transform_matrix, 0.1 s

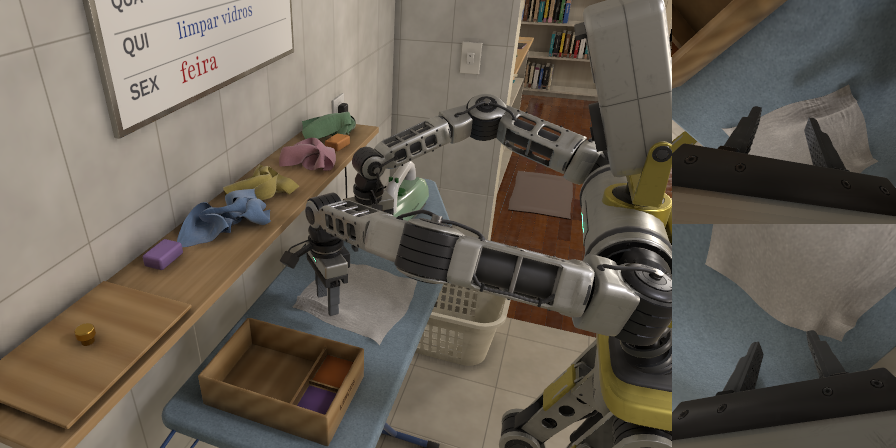R 551 -151 946, 0 0 -100, 75 67 0, 56. L 566 92 948, 0 1 -100, 66 -75 0, 56. Base. Camera 236 941 1653, 30 -81 -50, -94 -33 -2
right matrix: -0.666 0.746 0.005 0.551 0.746 0.666 -0.003 -0.151 -0.005 0.002 -1.000 0.946; gripper: 0.056
left matrix: 0.751 0.660 0.005 0.566 0.660 -0.751 0.007 0.092 0.008 -0.002 -1.000 0.948; gripper: 0.056
base: 0.000 0.000 0.000

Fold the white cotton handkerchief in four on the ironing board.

right matrix: -0.548 0.836 -0.024 0.546 0.835 0.549 0.042 -0.147 0.048 0.003 -0.999 0.944
left matrix: 0.651 0.758 -0.032 0.561 0.758 -0.652 -0.034 0.089 -0.047 -0.002 -0.999 0.945
